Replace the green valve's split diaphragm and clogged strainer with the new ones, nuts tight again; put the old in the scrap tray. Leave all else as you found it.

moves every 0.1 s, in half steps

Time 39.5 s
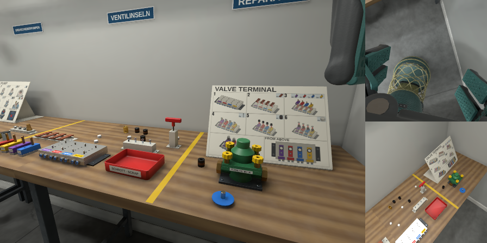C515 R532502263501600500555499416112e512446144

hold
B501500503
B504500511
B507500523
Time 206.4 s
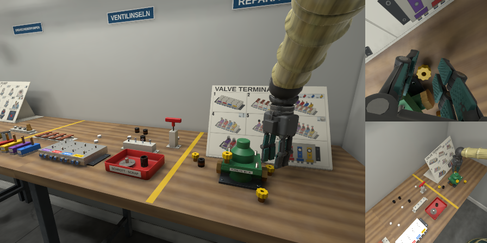C515 R572567382500600500544500410036e530467278

R500528500
R500522500
R498512499
hold
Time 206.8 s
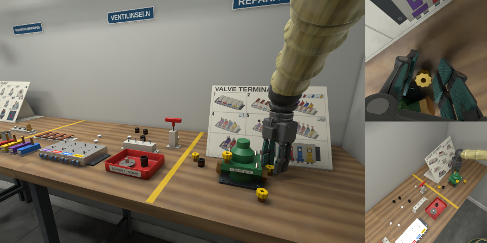C515 R572571382500600500544500410036e530469279

hold
R500498500500500500484
hold
hold
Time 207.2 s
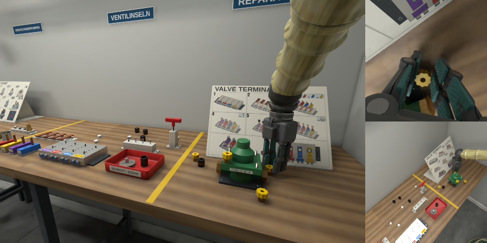C515 R572571382500600500544500410026e530469279

hold
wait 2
R498480499500500500490
R497456500
R493426502
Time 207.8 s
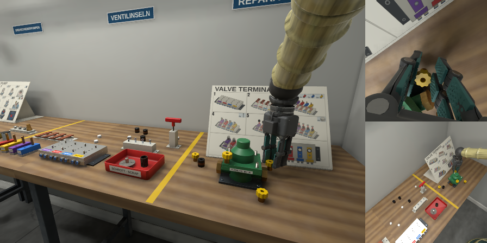C515 R572565382500600500544500410026e529467278

R488412503
R479416504
R471434506e482480491
R466464509e484488498
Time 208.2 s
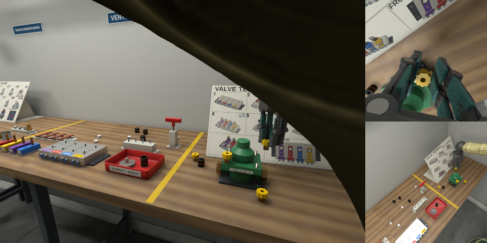C515 R567548384500600500544500410026e525462275

R467490508
R479504504
hold
R500500500
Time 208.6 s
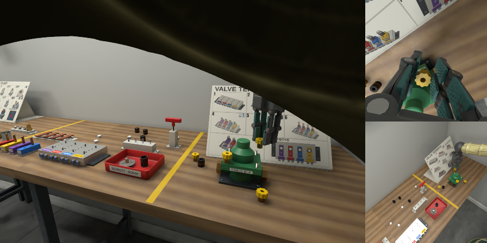C515 R563549384500600500544500410026e523461275

hold
hold
R494500498
R491500496
R489500494
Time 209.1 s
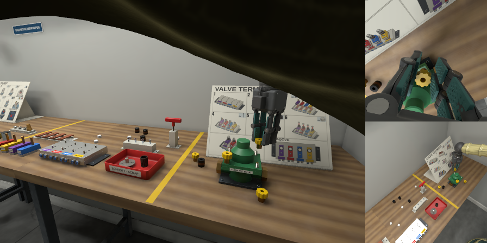C515 R562549384500600500544500410026e522460275

R489500494
R490502493
R492502494
R492504497
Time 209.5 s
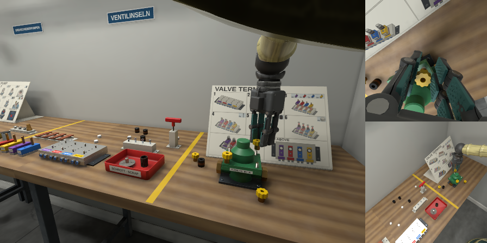C515 R560549383500600500544500410026e521459274

R496508499
R498512499
R500512500
R500510500
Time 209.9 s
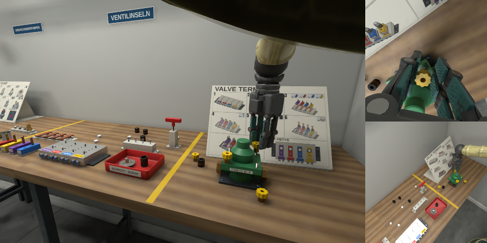C515 R560551383500600500544500410026e521459274

R500510500
hold
R498504499
hold
hold
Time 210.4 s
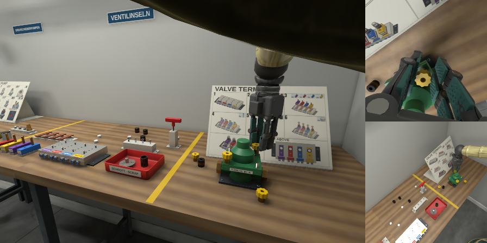C515 R560552383500600500544500410026e522459274

R500500500498500499510
R499498502500500500504
R483498500500500500500
R470498493
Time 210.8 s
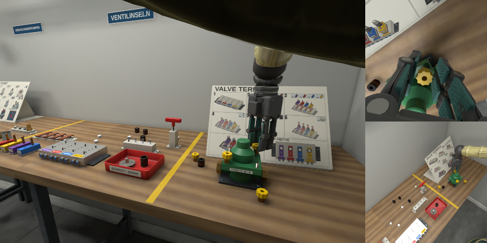C515 R558553382500600500544500410031e521459274

R477498488
R497498488
R529498502
R547500518
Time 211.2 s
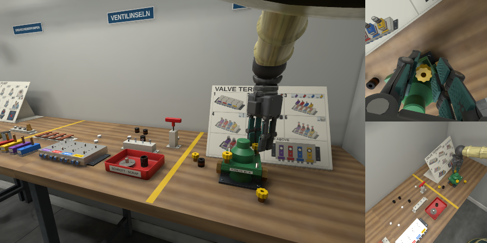C515 R560552382500600500544500410031e520458273

R533502522
R504500518
R470498500
R452498481
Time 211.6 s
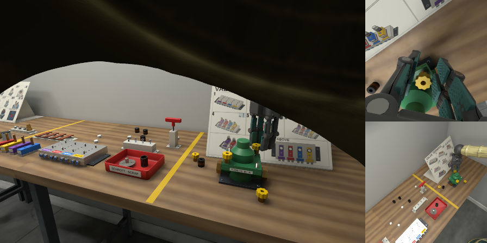C515 R559553383500600500544500410031e521460276

R464498478
R494498485
R529500502e523512500
R545502516
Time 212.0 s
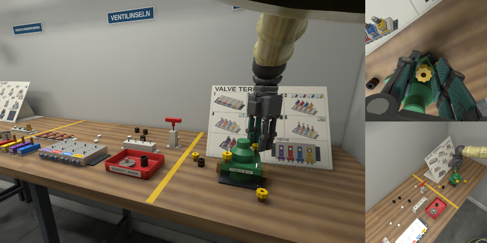C515 R560552382500600500544500410031e521458273

R533502522
R504500518
R470498500
R450498483
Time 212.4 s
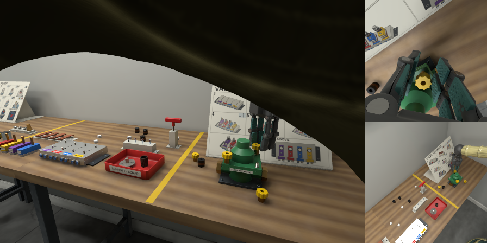C515 R560553383500600500544499410031e522461275

R462498477
R493498482
R529500502
R547500518
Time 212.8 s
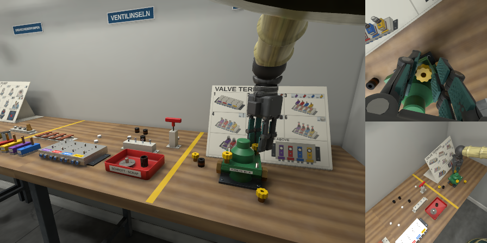C515 R560552382500600500544500410031e521458273

R533500522
R504500518
R469500502
R450498483
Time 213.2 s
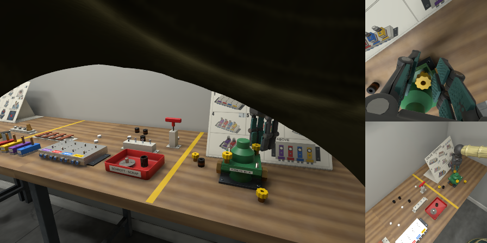C515 R560553383500600500544499410031e522461276

R462498477
R493498482
R529500502
R547502518
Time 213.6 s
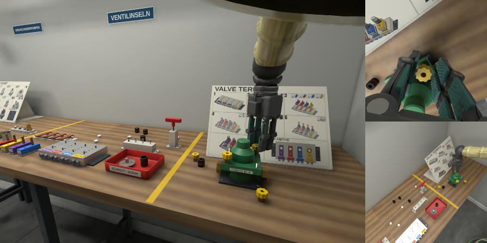C515 R560552382500600500544500410031e520458274

R533502522
R502502517
R468498499e491490496
R450498483
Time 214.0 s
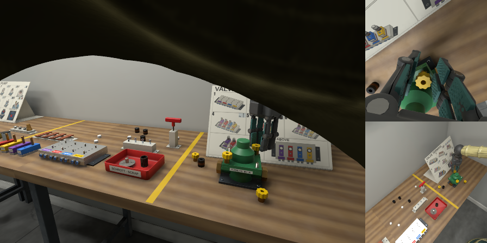C515 R559553383500600499544499410031e522461275

R466498479
R495498484
R527500500
R545500516
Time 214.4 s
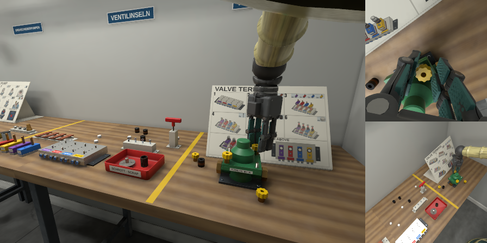C515 R559553382500600500544500410031e521458273

R533500522
R504500518
R469498502
R452498484
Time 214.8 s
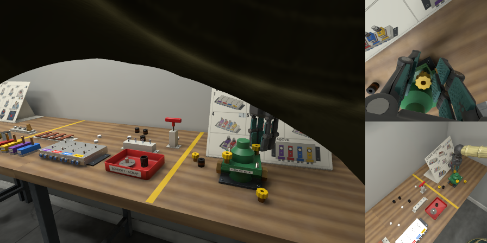C515 R560553383500600500544499410031e522461276

R462498477
R487498480
R504500488
R504500495
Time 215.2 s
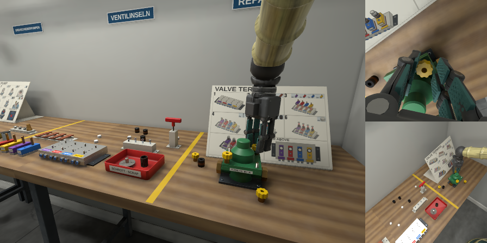C515 R556553380500600500544500410031e519457272

hold
hold
R527500510
R546500522
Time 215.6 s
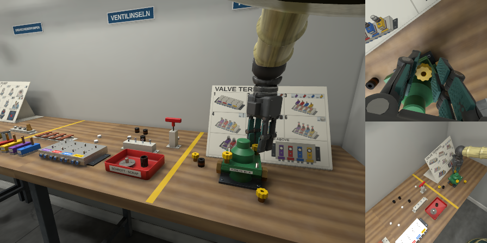C515 R559553382500600500544500410031e521458273

R536502525
R504500518
R468498499
R452498481
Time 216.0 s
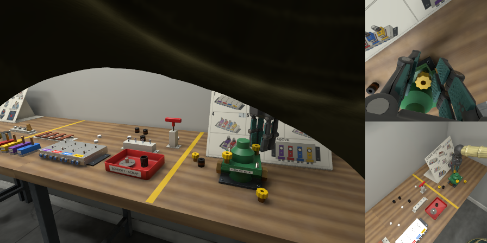C515 R559553383500600500544500410031e521461276

R464498478
R493498482
R529500502e523510500
R547500518
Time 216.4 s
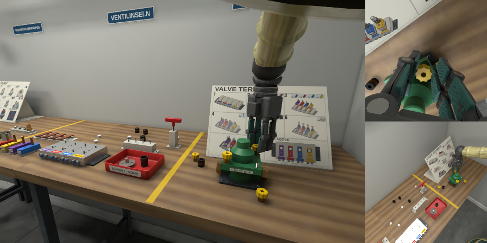C515 R560553382500600500544500410031e521458273

R533502522
R502500517
R469498502
R452496484
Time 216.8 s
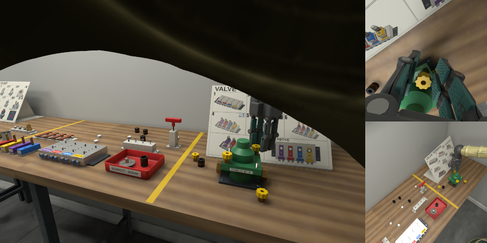C515 R560553383500600500544499410031e522460276

R464496478
R492498484
R527500500
R547502518
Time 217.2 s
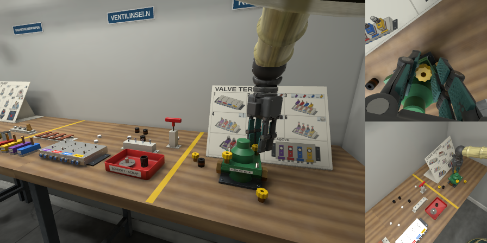C515 R560553382500600500544500410031e521458273

R533502522
R504502518
R470498500
R450496483
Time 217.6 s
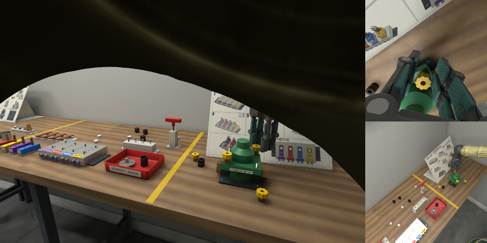C515 R560554383500600500544499410031e522461276

R462496477
R492498484
R529500502
R545502516
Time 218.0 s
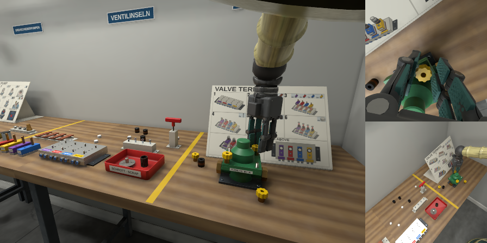C515 R560553382500600500544500410031e520458274

R532502521
R504500518
R470500500e490494497
R452498484e483476480
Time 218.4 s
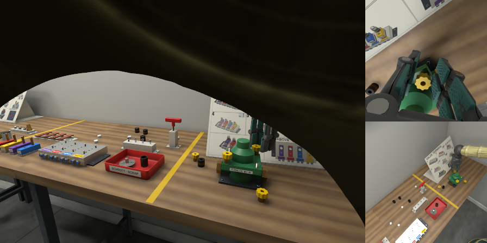C515 R560554383500600500544499410031e522461276

R462496477
R489498482
R523500500
R541502516
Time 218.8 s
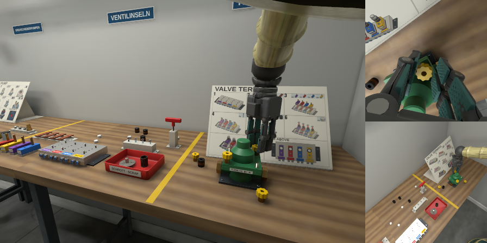C515 R559553382500600500544500410031e521458273

R532502521
R505500516
R476498502
R464498488
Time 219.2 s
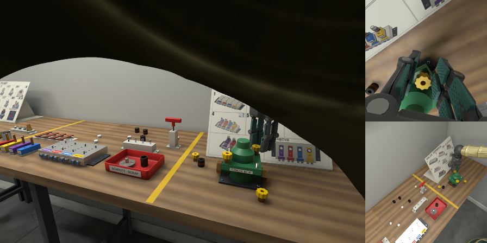C515 R560554383500600500544500410031e522461275

R472496484
R492496487
R511500498
R517502510499500502489
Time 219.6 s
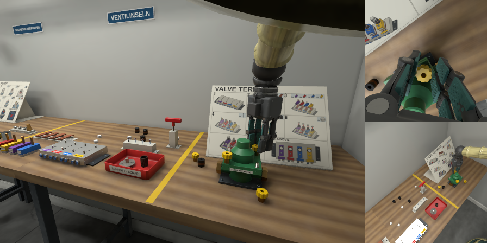C515 R559553382500600500544500410030e521458274

R512502511
R504500505500500500500
hold
hold
hold
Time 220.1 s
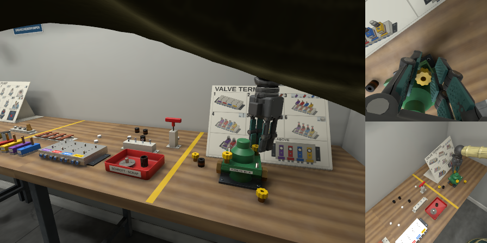C515 R560553382499600499544499410026e522460275

R504500501501512498490
R504500501501522498500
R504500498501526498500
R504500498501528498500
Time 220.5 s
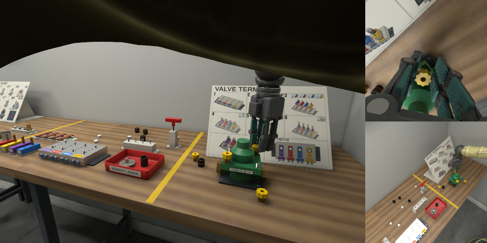C515 R560553382499600499531500405026e520460275

R502500497501530498500
R501500498500528497500
hold
R500500500500508500500
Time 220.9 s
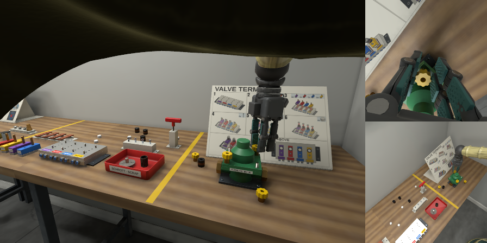C515 R560553382500600500517500402026e517459276

hold
hold
R502500501501502498510
hold
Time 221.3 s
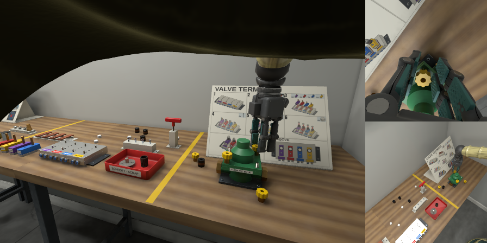C515 R561553382500600500517500401036e517459276

hold
R497498500500502500500
R498488499500500500500
R498472499500498500500
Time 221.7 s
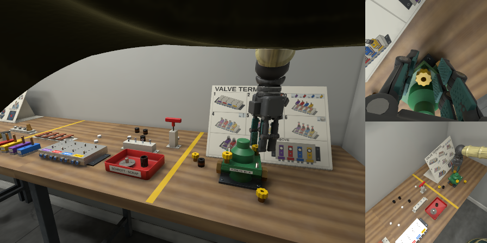C515 R560552382500600500516500401036e517458276

R497458490500486500500
R494456478500466500500
R491460468500454500500e523476452
R491466466500450500500
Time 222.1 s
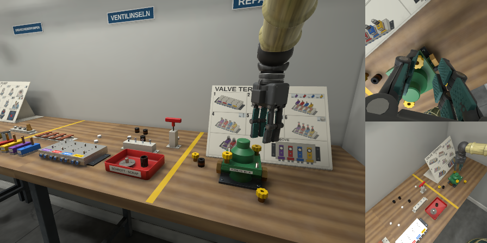C515 R559543376500600500541500409036e519454269

R490474467500450500500
R490480467500450500500
R491484466499448502500
R491488466499448502500
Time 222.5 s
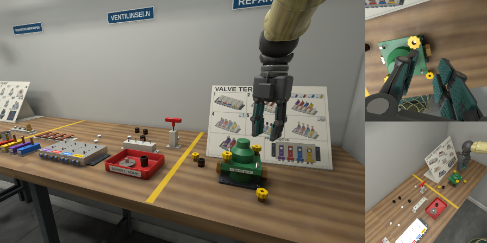C515 R557539369500600500573500432036e524450259

R491494468500450500500
R491496468502450501500
R490504467499450502500
R491516466499450502500e539504462
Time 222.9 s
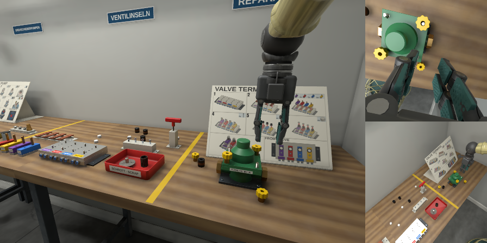C515 R555539362500600500593500464036e530449250

R490532467500450500500e542508464
R491546466500450500500
R491556466500450500500
R491560466500450500500
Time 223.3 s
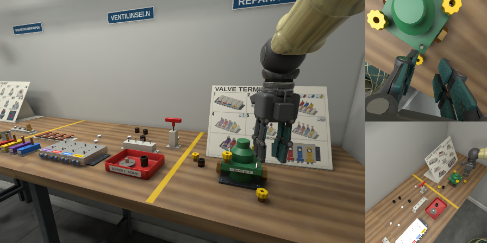C515 R554550354501600500600499502036e539451243

R490558467502450501500
R490558467500450503500
R493554470499454502500e544526481
R492546477500464500500e535522486
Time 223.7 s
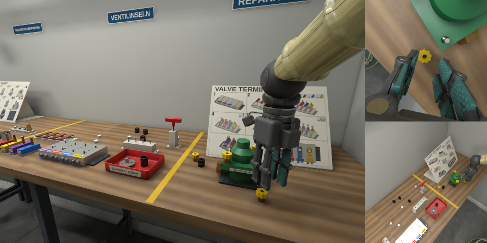C515 R552562348500600500593500537036e548456238

R494528485500478500500
R496510492500490500500
hold
hold
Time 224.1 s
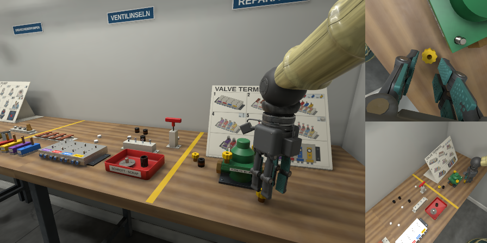C515 R551565346500600500590500544036e551457236

R500512500
R503524500
R503528500
R500524500
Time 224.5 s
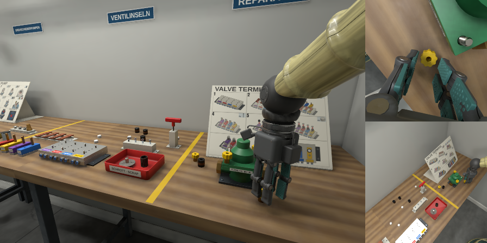C515 R552570346500600500590500544036e551458238

hold
R498504499
hold
R500498500500500500484
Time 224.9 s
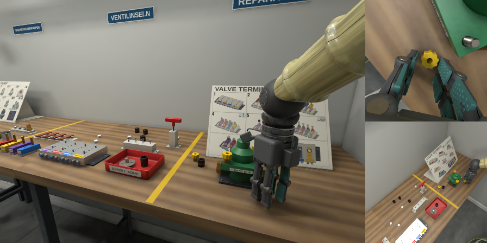C515 R552571346500600500590500544036e552459239

hold
hold
hold
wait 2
R499480502500500500490
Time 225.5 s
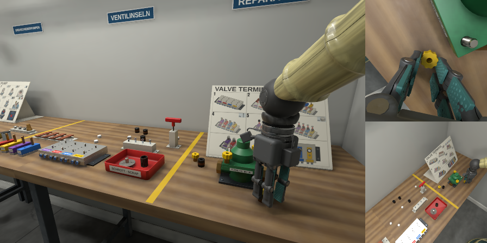C515 R552571346500600500590500544027e552459239

R499456502
R498426506
R499410514e488484483
R500410533e486490502
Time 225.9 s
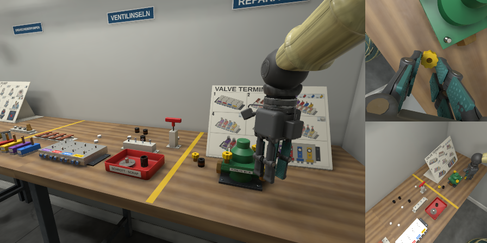C515 R552554348500600500590500544026e549455235

R500426547e482496524
R499452552
R497476540
R500490523
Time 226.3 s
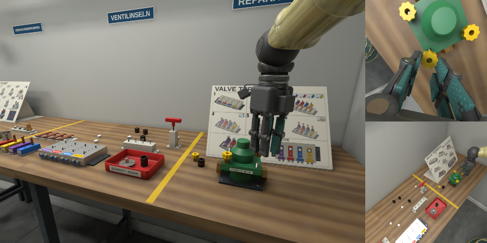C515 R552544358500600499590500544026e546455241

R500496507
hold
hold
R500502500
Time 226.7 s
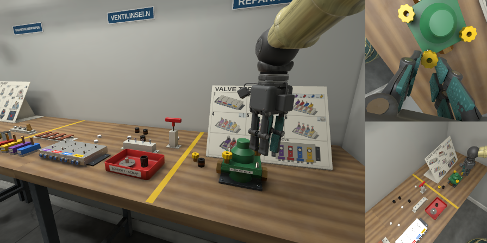C515 R551544358500600500590500544026e545455242

R500506500
R500508500
R500510500
R500512500
